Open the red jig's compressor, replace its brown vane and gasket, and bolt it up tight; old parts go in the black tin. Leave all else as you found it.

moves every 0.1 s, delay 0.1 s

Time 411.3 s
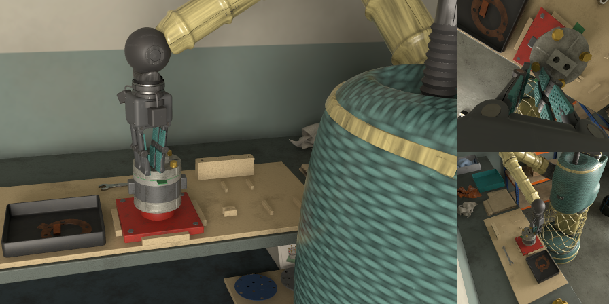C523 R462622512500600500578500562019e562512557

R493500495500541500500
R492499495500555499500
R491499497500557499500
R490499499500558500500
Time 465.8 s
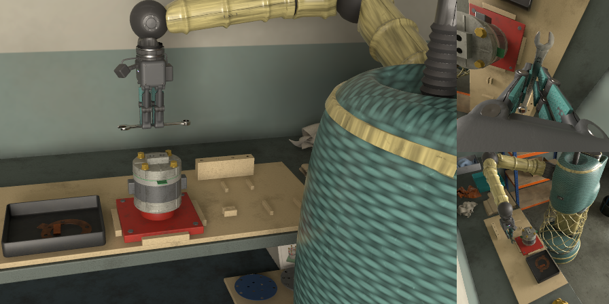C523 R453617562501600499469501595014e575543579

R468536517
R482549510
R493555505e490529506
R498554501
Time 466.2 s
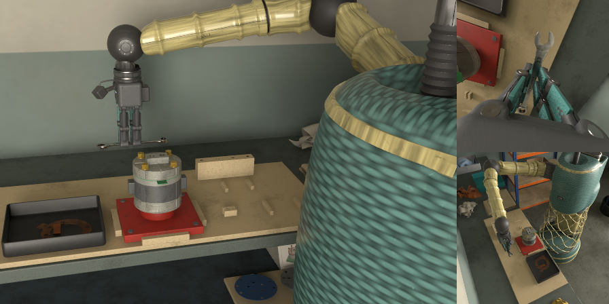C523 R441634568501600499469501595014e560552578

R500548500
R500540499
R500529499
R501519500
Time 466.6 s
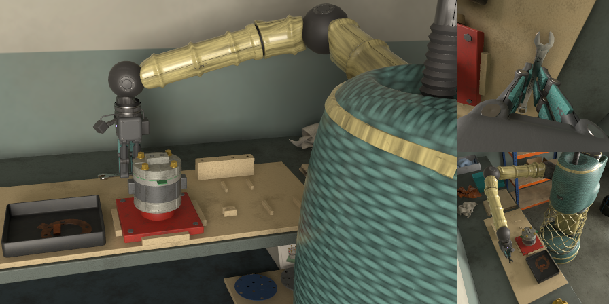C523 R441654568500600500469500595014e557562580

R501509500
hold
hold
hold
R500501500
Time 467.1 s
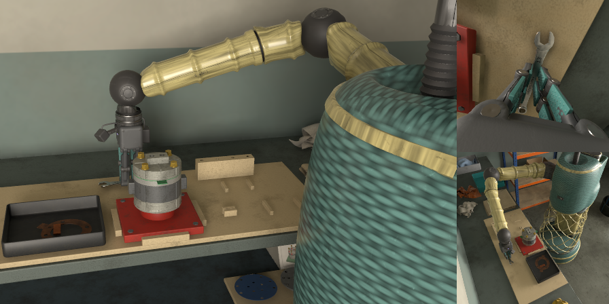C523 R441658568500600500469500595014e557565580

R500502500
R500504500
R500504500
R500504499
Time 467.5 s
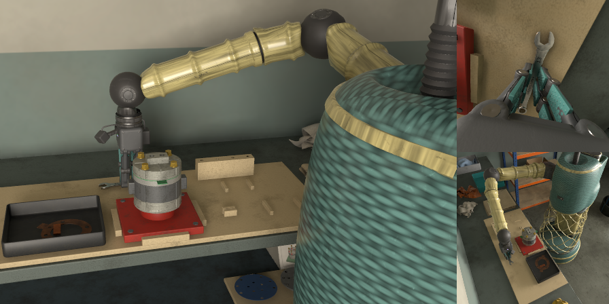C523 R441659568500600500469500595014e556565580

R500505499
R500500500500500500513
R500500500
hold
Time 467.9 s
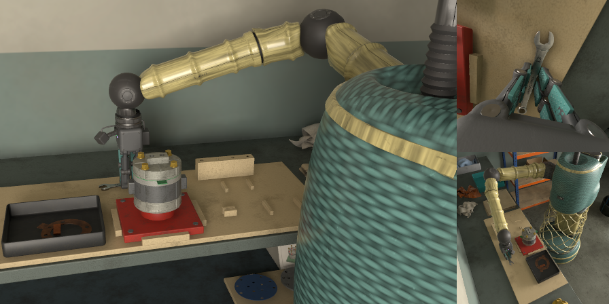C523 R441659568501600500469500595026e556565580

hold
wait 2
R500500499500501501500
hold
hold
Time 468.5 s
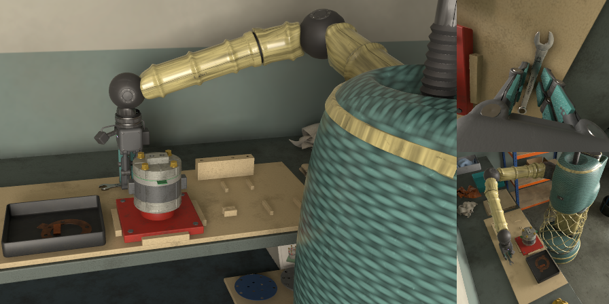C523 R441659568500600500470500595027e556565580

hold
R500493499
R500484499500500500513
R500473500
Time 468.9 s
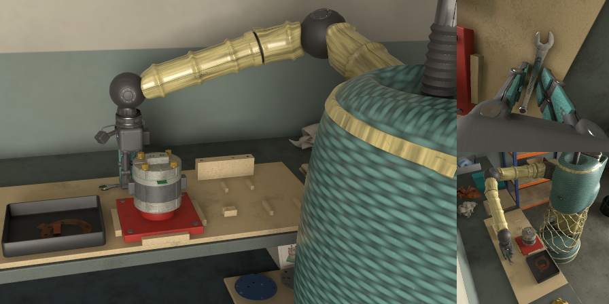C523 R441658568500600500470500595027e556565580

R500464500500500500531
R499453500
R500446499500500500533
R500442499
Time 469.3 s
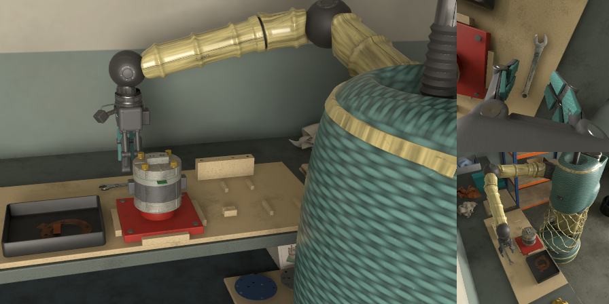C523 R441643568500600500470500595063e559557579

R500443499500500500529
R499447500
R500453500499500499517
R500463499
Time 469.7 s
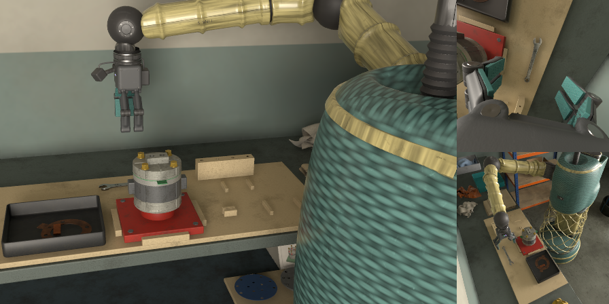C523 R441618568499600500470499595103e562546576

R500474500
R500487500
R500496500
hold
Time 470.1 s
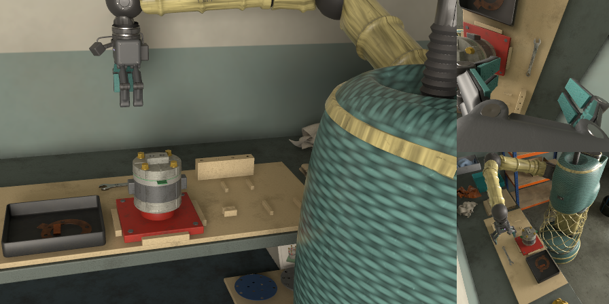C523 R441606568500600499470501595112e562541574

hold
hold
hold
hold
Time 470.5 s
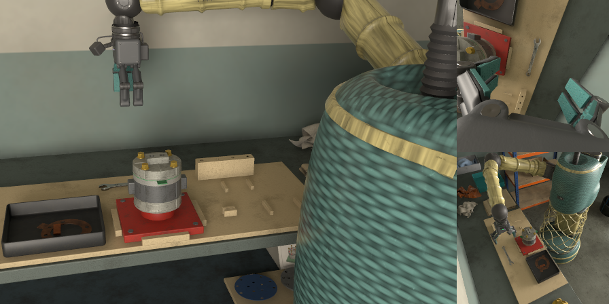C523 R441606568500600499470501595112e562541574

hold
hold
hold
hold
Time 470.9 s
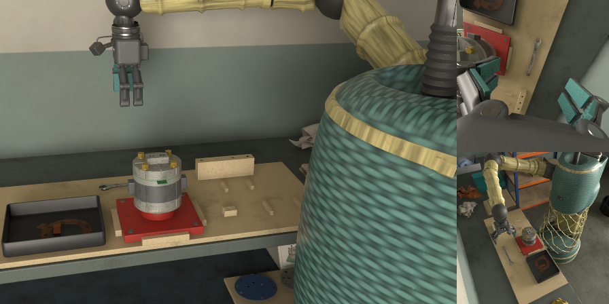C523 R441606568500600499470501595112e562541574

done
